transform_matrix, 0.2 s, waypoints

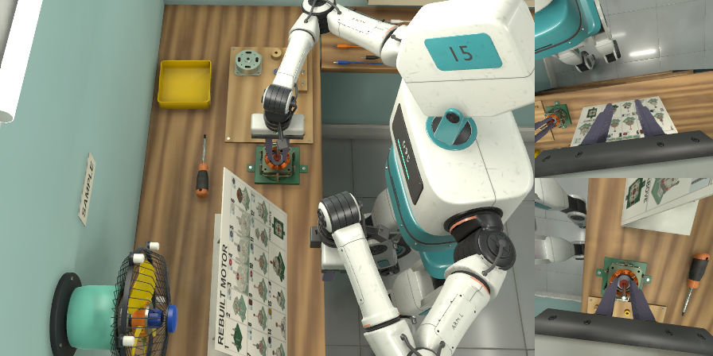R 385 -217 73, 0 0 -100, 99 -17 0, 27. L 339 177 283, 0 0 -100, 16 99 0, 51. Base. Camera 526 628 1578, -6 -46 -89, -99 14 -1
right matrix: 0.171 0.985 -0.004 0.385 0.985 -0.171 -0.001 -0.217 -0.002 -0.004 -1.000 0.073; gripper: 0.027
left matrix: -0.986 0.164 0.000 0.339 0.164 0.986 -0.002 0.177 -0.001 -0.002 -1.000 0.283; gripper: 0.051
base: 0.000 0.000 0.000

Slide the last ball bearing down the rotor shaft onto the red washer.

right matrix: 0.172 0.985 -0.005 0.385 0.985 -0.172 -0.002 -0.216 -0.003 -0.004 -1.000 0.091
